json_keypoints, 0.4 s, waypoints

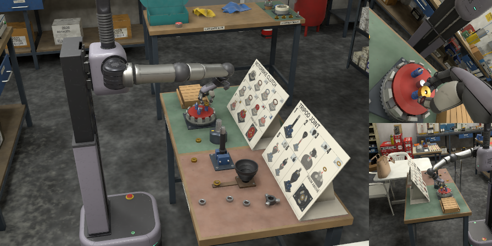R 502 19 97, -1 0 -100, -98 22 1, 18, tips 14 23 104, 20 54 105, 5 53 105, -9 36 46. Base. Camera 97 -1825 1123, 13 85 -52, 99 -17 -2
{"arm": {"points": [503.1, 19.8, 216.8, 520.3, 15.3, 96.7, 483.7, 23.4, 96.9], "thumb": [13.7, 23.1, 104.2], "index": [19.9, 53.9, 105.5], "middle": [5.2, 52.7, 105.1], "ring": [-9.1, 36.4, 46.5]}, "base": [0.0, 0.0, 0.000]}

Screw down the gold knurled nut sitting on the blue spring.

{"arm": {"points": [503.3, 18.5, 216.5, 525.7, 13.1, 96.5, 480.5, 23.1, 96.5], "thumb": [13.4, 17.6, 104.4], "index": [20.3, 59.1, 105.5], "middle": [5.1, 58.4, 105.3], "ring": [-9.1, 36.4, 46.4]}, "base": [0.0, 0.1, 0.000]}
